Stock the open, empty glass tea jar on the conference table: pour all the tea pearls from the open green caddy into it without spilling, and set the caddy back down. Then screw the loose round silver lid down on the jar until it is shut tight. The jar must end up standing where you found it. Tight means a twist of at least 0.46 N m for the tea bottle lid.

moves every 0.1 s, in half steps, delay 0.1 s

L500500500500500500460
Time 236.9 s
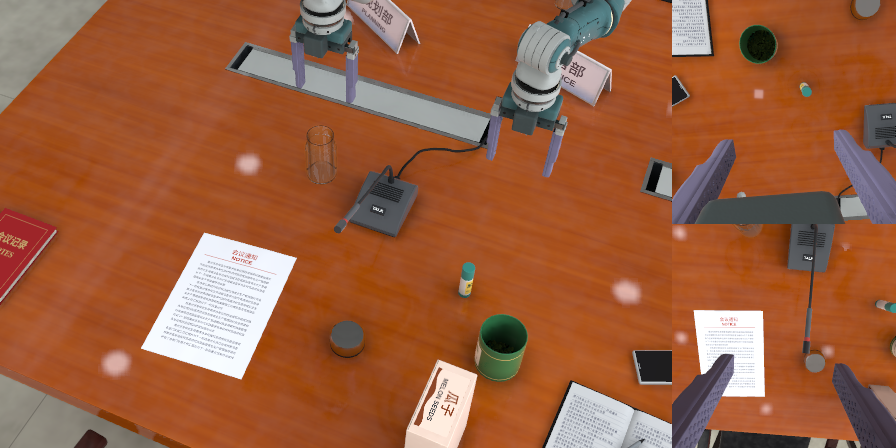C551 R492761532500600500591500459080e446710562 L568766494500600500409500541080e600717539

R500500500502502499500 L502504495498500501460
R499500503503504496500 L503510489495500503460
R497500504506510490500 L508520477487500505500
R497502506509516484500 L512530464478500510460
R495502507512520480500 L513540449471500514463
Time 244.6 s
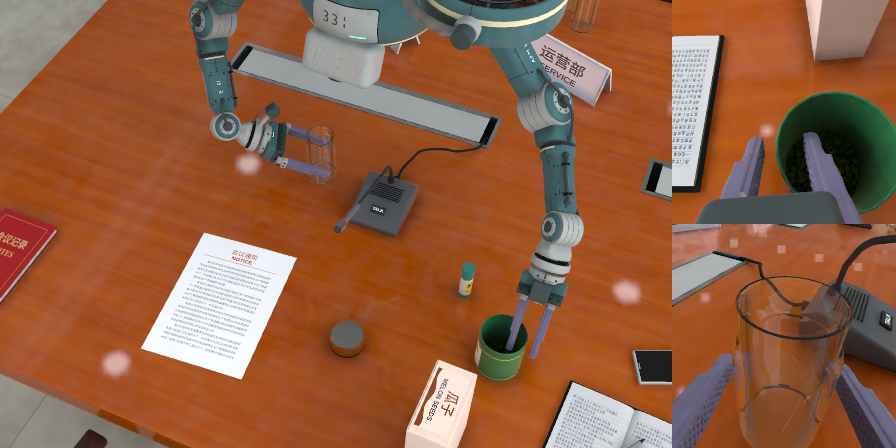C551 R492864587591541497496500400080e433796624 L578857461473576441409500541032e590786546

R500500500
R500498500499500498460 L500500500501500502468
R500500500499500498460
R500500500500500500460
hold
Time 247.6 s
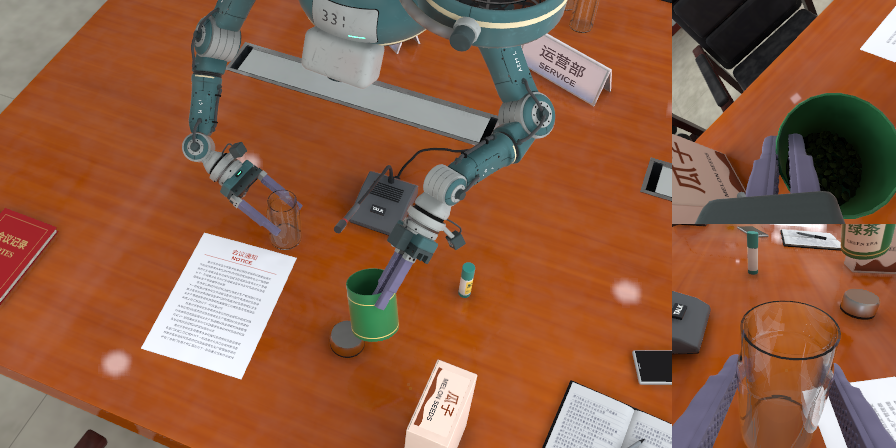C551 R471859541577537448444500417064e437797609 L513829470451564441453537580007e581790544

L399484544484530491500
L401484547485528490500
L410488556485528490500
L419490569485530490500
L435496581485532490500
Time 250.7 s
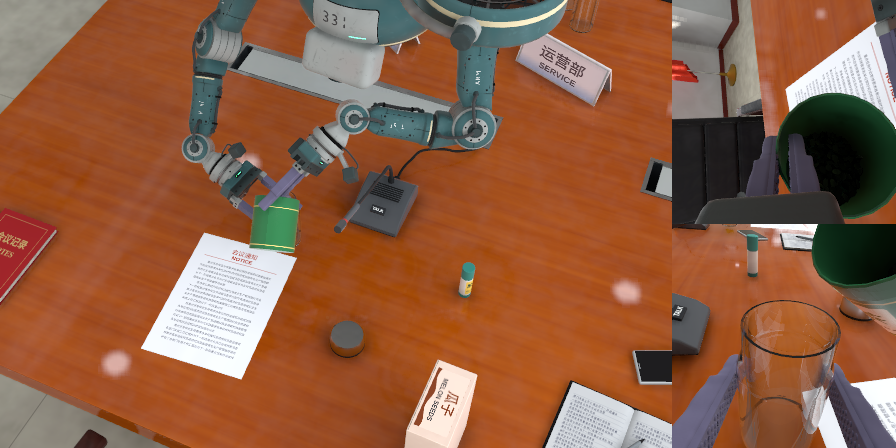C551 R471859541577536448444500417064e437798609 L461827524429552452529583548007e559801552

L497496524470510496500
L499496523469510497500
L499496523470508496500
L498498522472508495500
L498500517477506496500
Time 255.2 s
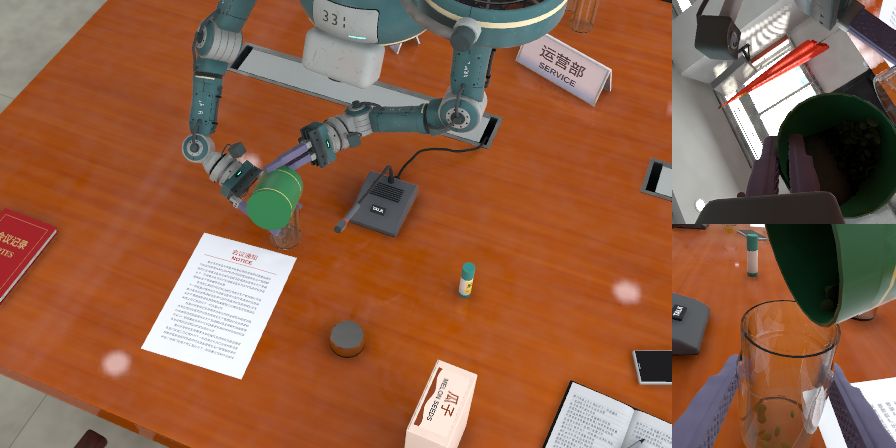C551 R471859541577536448444500417064e437798609 L462825542424495436527588461007e557805567

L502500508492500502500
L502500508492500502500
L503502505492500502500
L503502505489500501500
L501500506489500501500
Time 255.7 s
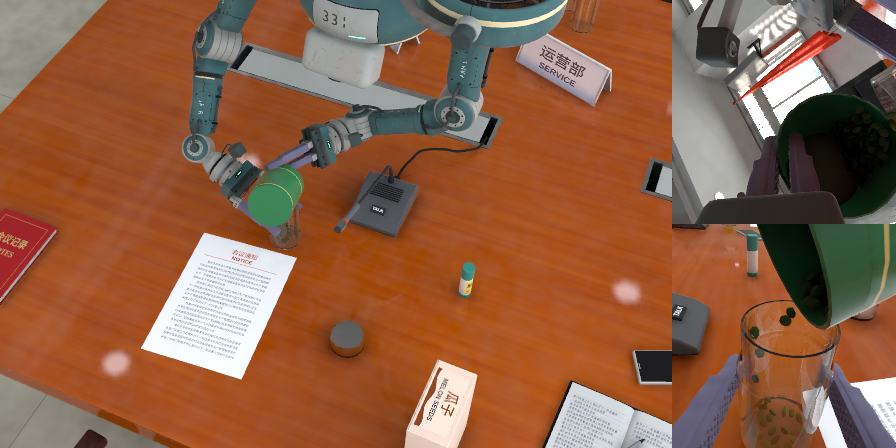C551 R471859541577536448444500417064e437798609 L463825544424488436525585454007e555805568

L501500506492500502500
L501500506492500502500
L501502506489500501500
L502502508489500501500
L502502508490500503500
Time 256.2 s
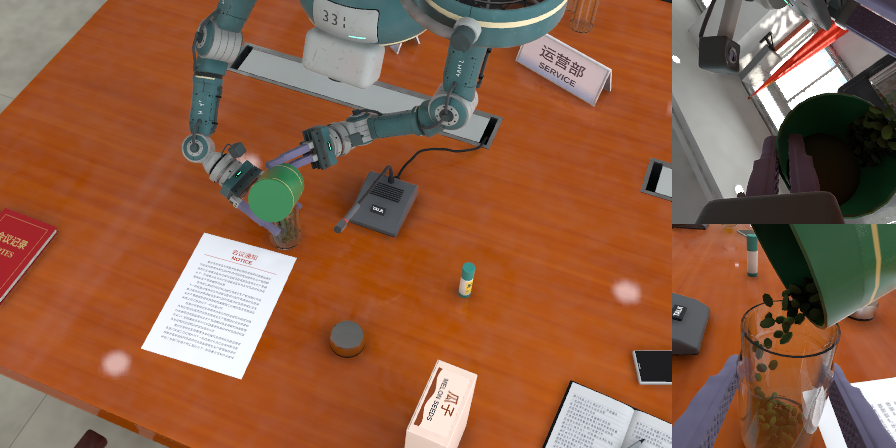C551 R471859541577536448444500417064e437798609 L463825546424481438524581446007e552805569

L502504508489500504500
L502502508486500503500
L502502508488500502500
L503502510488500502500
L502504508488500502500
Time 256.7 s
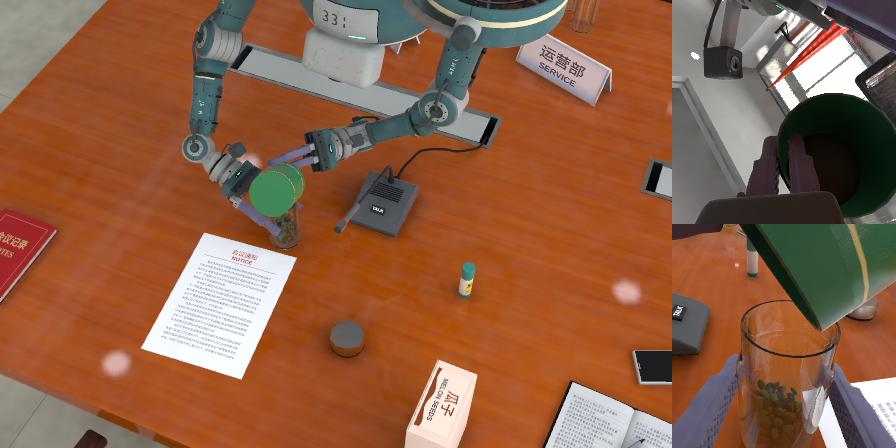C551 R471859541577536448444500417064e437798609 L463826548425472440522575438007e548805571

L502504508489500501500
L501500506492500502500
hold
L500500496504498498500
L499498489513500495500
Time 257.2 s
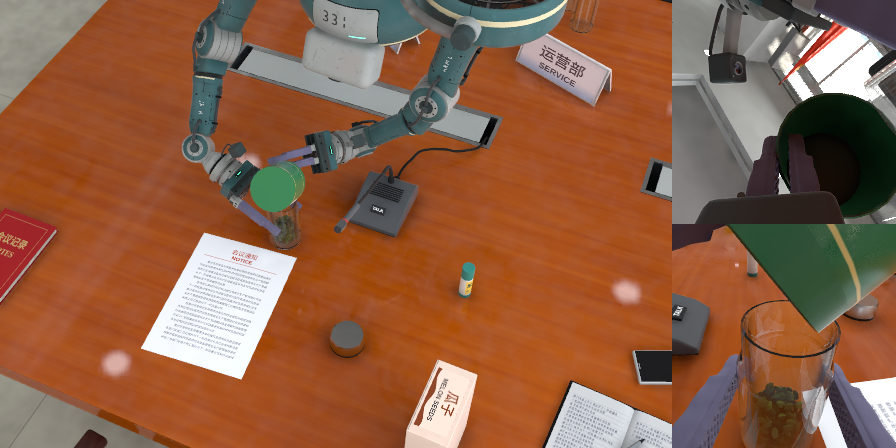C551 R471859541577536448444500417064e437798609 L464826549425467442521571433007e543804573

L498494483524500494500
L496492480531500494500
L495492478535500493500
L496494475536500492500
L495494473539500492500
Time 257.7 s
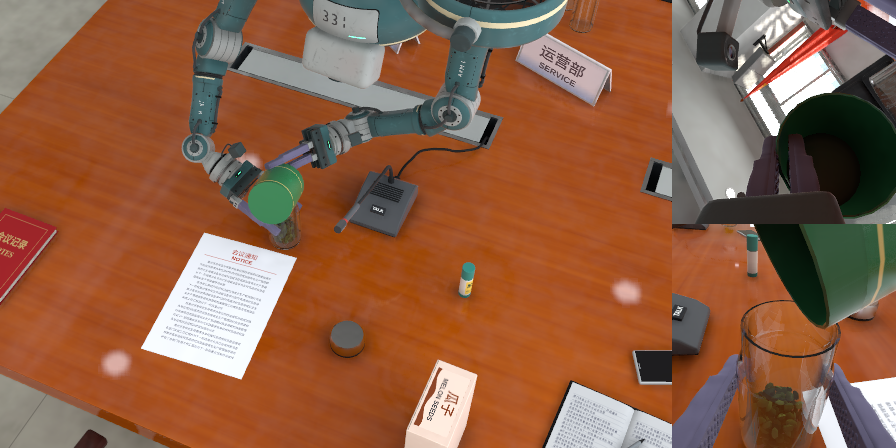C551 R471859541577536448444500417064e437798609 L463825544424488436526585453007e554805569

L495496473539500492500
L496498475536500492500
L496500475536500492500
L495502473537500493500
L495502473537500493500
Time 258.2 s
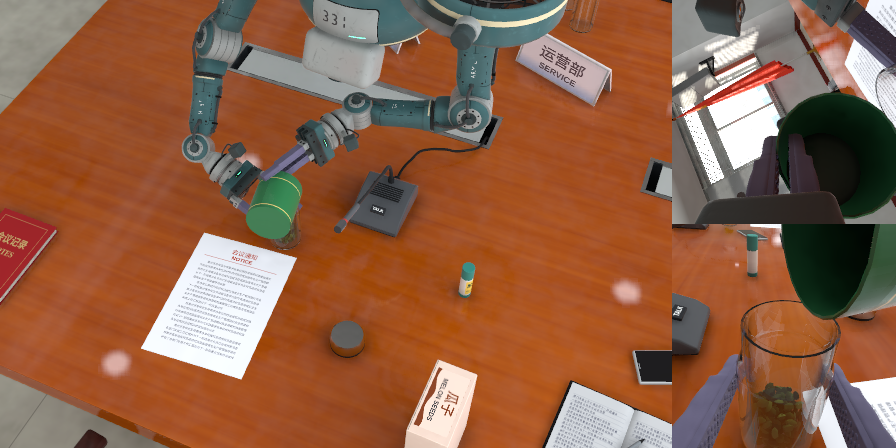C551 R471859541577536448444500417064e437798609 L461825537424517437533593486007e560805567

L496504472538498495500
L496506472539496497500
L498506471538494500500
L501506472538492502500
L503506471537492505500
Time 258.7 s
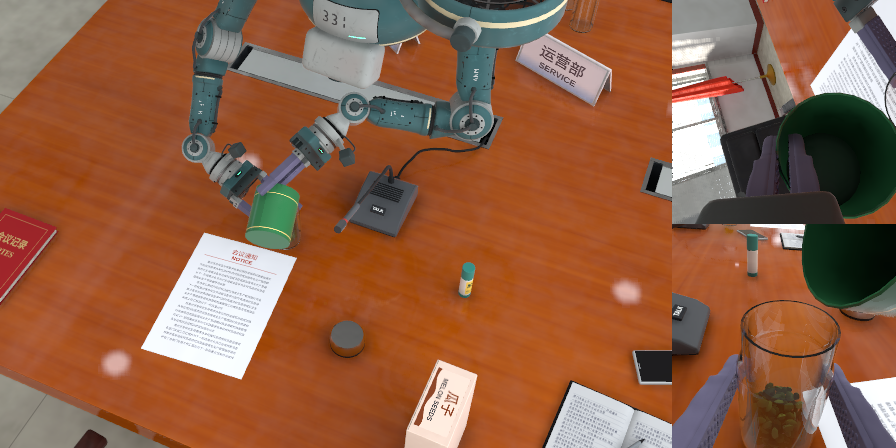C551 R471859541577536448444500417064e437798609 L460825530426538444536592516007e560804561

L504506470538492507500
L509504466539494504500
L512502464538496502500
L514498463535500501500
L515498469530502500500
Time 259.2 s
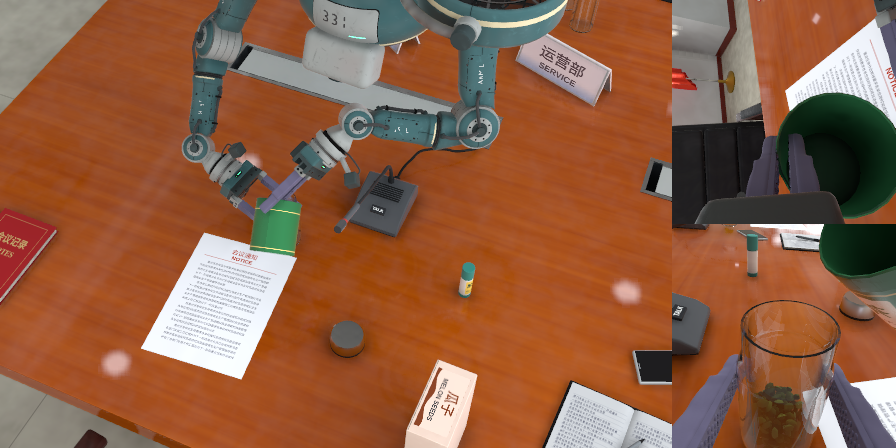C551 R471859541577536448444500417064e437798609 L462826520427554458530580552007e560800552

L512496475522502499500
L508496485514502501500
hold
L502502499502500499500
hold
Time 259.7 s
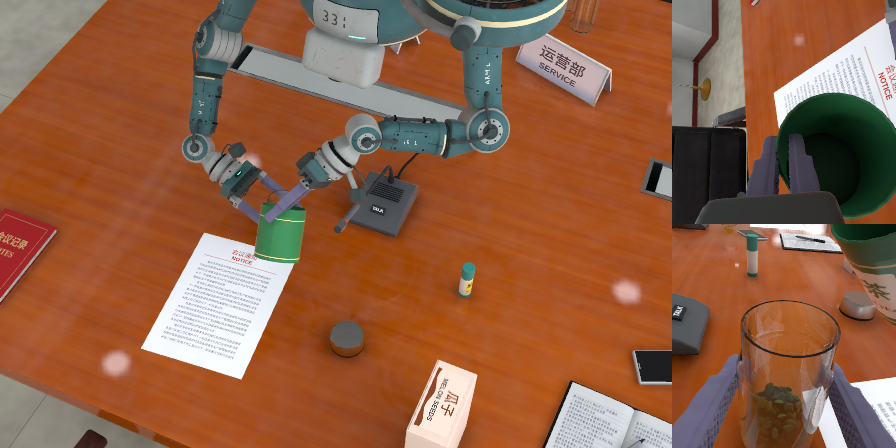C551 R471859541577536448444500417064e437798609 L464825516427560468530572563007e563795544

hold
L504498491501496502500
L509498479504492503500
L517498461509484504500
L523496446513476507500
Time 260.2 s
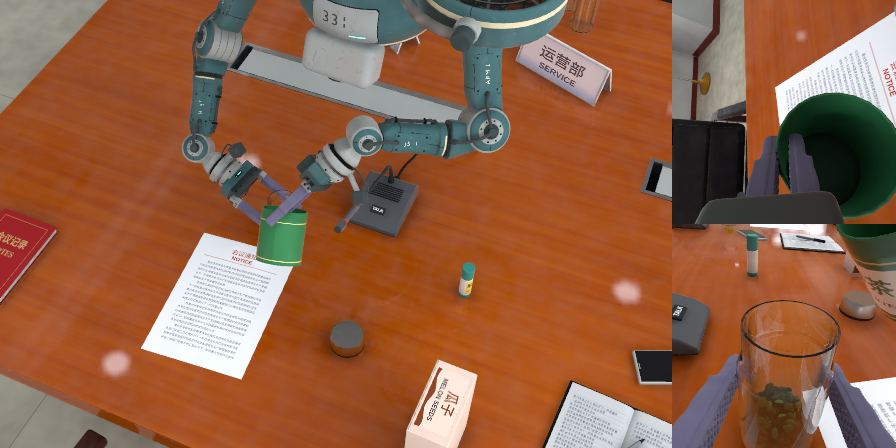C551 R471859541577536448444500417064e437798609 L465825513427560466528571565007e563795543

L529494432514470508500
L533494423515466510500
L537496421516464509500
L539496422516464509500
L549498428516466509500
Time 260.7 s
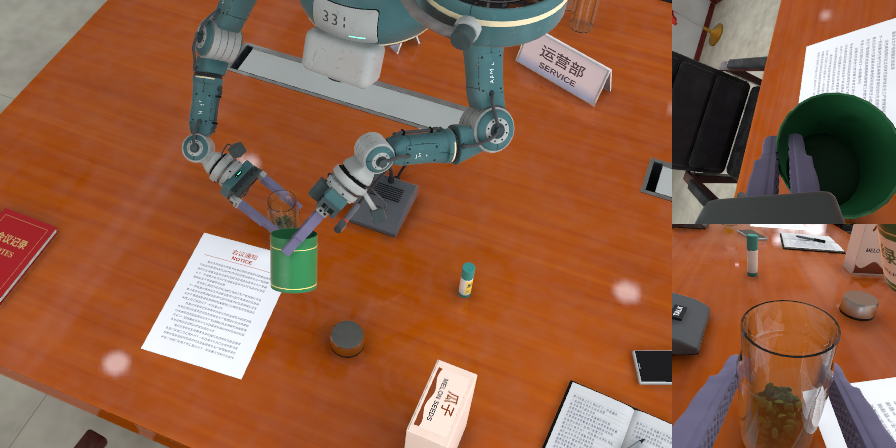C551 R471859541577536448444500417064e437798609 L472824496433560456504562578007e564794542

L562502434516466509500
L581508444516468509500
L596512450515468510500
L605516454515470510500
L607516458515470510500
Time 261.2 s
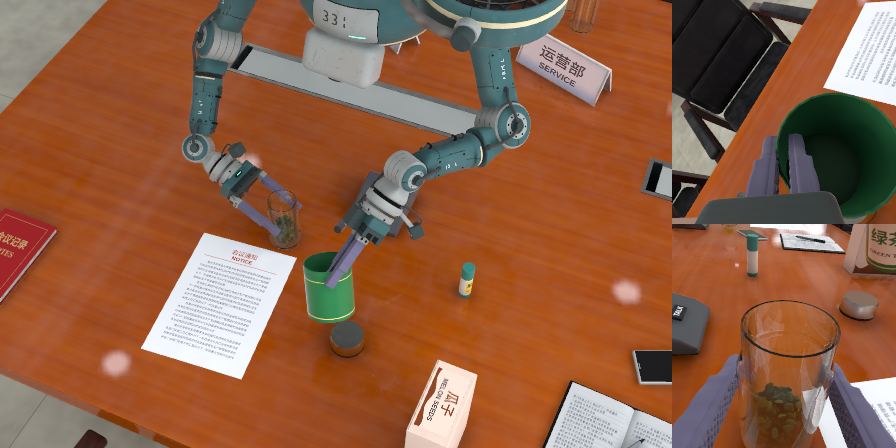C551 R471859541577536448444500417064e437798609 L491825479443561446473549583007e571793542

L609516457516470509500
L610518459516470509500
L609520461516470509500
L611522465515470510500
L608528473515470510500
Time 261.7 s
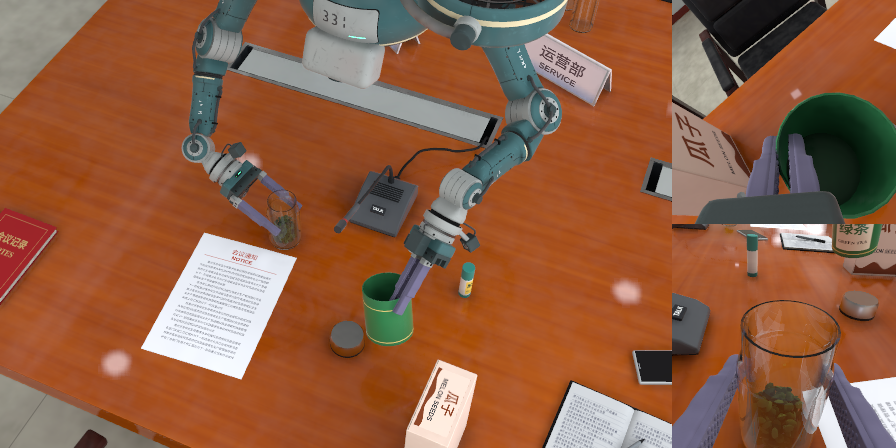C551 R471859541577536448444500417064e437798609 L523831467453565440445531577007e585789545

L611534483516468509500
L611540490516468509500
L610542493516470509500
L609544495516470509500
L607544496516470509500
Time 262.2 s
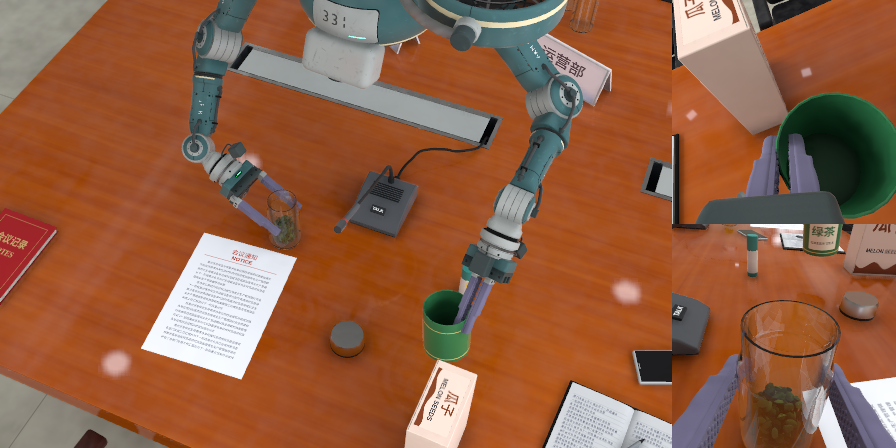C551 R471859541577536448444500417064e437798609 L552840463464570439423514562007e594784549

L605546495514470508500
L594544497514474508500
L572542498510480506500
L549540498507486505500
L526534497504492503500
